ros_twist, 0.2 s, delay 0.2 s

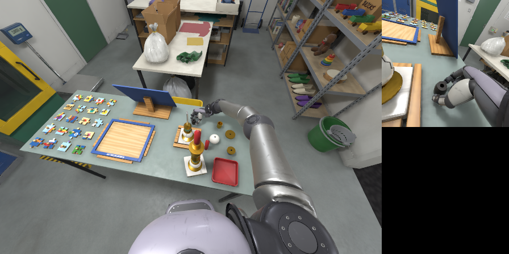R 596 -69 21, -30 40 -86, 80 59 0, 17, tips 14 17 105, 13 57 106, 6 37 55, -9 36 48. Base. Head -5 57. Camera 122 -8 679, 55 -5 -84, -9 -100 0

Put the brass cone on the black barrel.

twist: {linear: {x: 0.004, y: -0.010, z: 0.102}, angular: {x: 0.00, y: -0.04, z: -0.08}}
gripper: {position: 0.039}
thumb: {thumb_x: -0.003, thumb_y: -0.023, thumb_z: 0.000}
index: {index_x: 0.000, index_y: 0.026, index_z: -0.002}
middle: {middle_x: 0.000, middle_y: 0.000, middle_z: 0.016}
ring: {ring_x: 0.000, ring_y: -0.002, ring_z: 0.008}
cmd_vel: {linear: {x: 0.000, y: 0.000}, angular: {z: 0.00}}
head: {pan: 0.00, tilt: 0.00}
